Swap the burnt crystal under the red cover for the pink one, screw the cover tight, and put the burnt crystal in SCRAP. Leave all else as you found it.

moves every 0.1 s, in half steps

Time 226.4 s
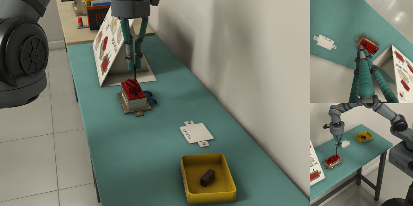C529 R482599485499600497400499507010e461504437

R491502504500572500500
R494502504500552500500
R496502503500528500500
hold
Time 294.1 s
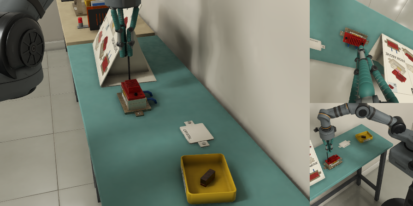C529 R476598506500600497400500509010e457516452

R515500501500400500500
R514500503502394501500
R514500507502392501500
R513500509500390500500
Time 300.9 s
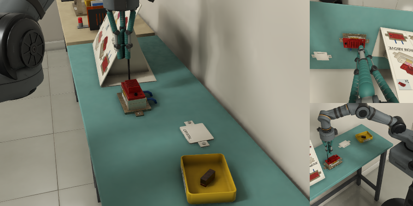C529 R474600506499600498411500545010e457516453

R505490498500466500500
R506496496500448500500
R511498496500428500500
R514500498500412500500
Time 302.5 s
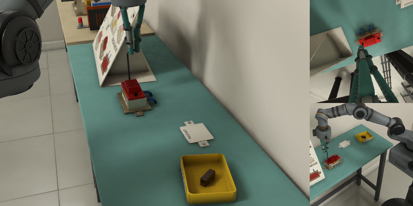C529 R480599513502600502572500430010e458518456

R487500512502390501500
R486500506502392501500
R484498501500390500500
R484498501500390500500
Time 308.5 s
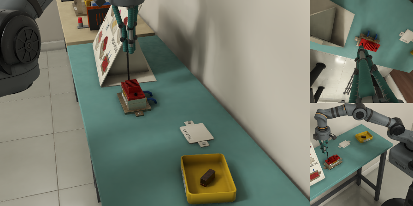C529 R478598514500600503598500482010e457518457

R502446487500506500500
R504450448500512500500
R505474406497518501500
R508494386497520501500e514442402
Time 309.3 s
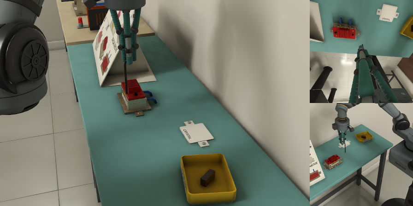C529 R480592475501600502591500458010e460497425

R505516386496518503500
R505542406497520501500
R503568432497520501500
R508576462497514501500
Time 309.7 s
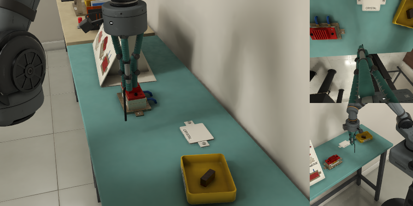C529 R482603456501600500584500446010e461494412

R514570480499508502500
R523552485
R533534479
R538520474
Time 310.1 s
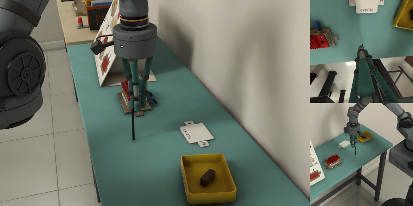C529 R488613452500600500583500444010e466499414

R538514474
R538518472
R541524471
R542534470
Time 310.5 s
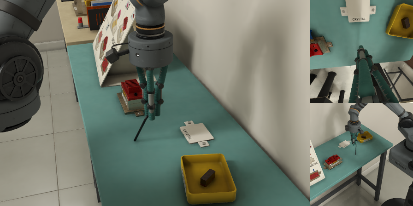C529 R496617446499600500583501444010e472501411

R541542471
R538544474
R533546479
R526550484
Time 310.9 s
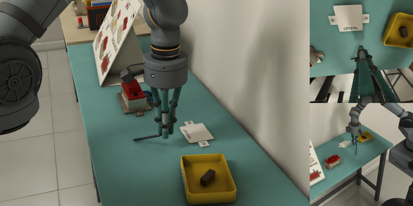C529 R504627441499600500583501444010e479507411

R520550487
R511540492
R506526496
R503512499
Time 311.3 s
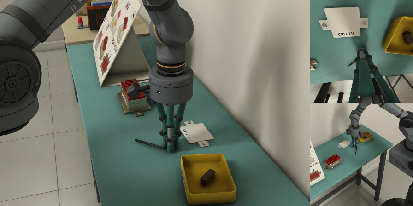C529 R506635439500600500583500444010e483513412

hold
hold
R500500500500500500515
hold
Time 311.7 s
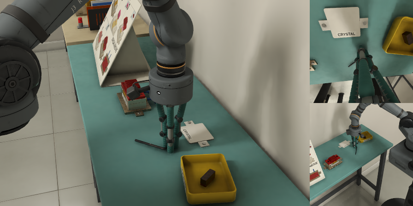C529 R506635439500600500583500444013e483514412

hold
hold
hold
hold
hold
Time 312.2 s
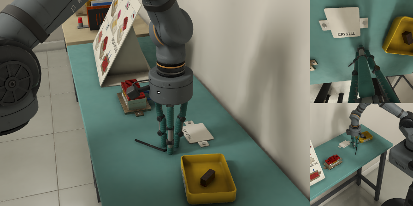C529 R507635439500600500583500444024e483514412

hold
R500482500
R500460500
R500436500
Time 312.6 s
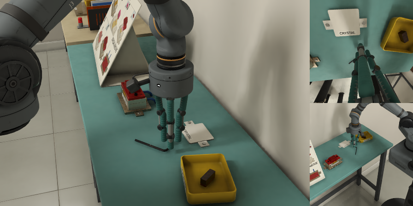C529 R507629439500600500583500444025e482511411

R498420499500500500527
R499414502
R500418500
R500438500
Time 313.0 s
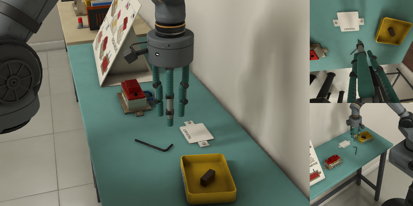C529 R506610439501600501583500444046e476500405

R500464500
R502484501
hold
R500500500
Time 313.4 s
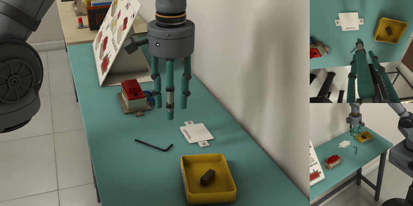C529 R507607439500600501583500444052e475498403

hold
hold
hold
hold
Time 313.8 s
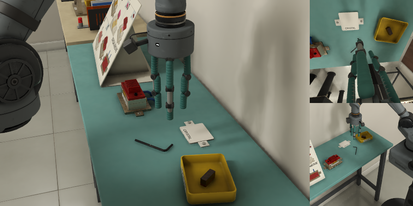C529 R506607439500600500583500444052e475498404

hold
hold
hold
hold
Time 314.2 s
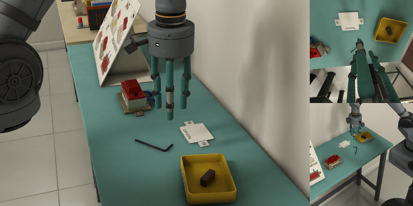C529 R506607439500600500583500444052e475498404

done
